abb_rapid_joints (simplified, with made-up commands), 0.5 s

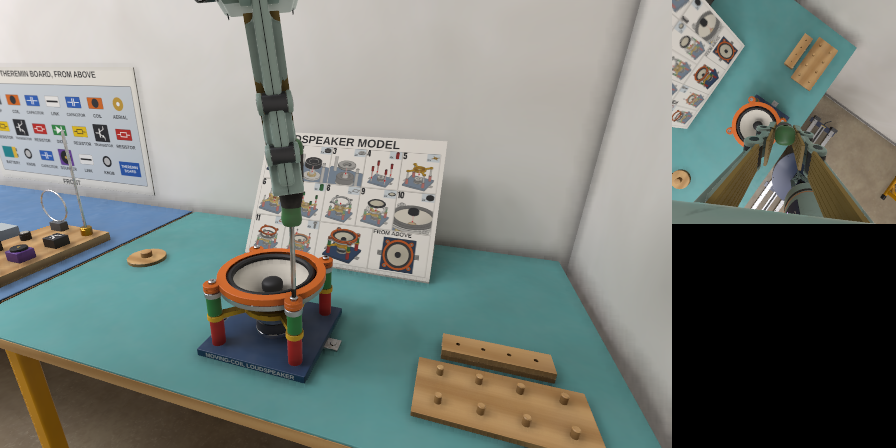R joints 40 11 120 -5 43 27, 467 -390 286, 4 -11 -99, -89 -45 2, 31. Torso joints 19. Camera 96 -565 375, 89 27 -36, 30 -95 2
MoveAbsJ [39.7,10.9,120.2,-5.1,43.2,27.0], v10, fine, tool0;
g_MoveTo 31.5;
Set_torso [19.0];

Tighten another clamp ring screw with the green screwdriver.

MoveAbsJ [37.9,12.7,117.8,-8.5,47.5,73.2], v30, fine, tool0;
g_MoveTo 25.7;
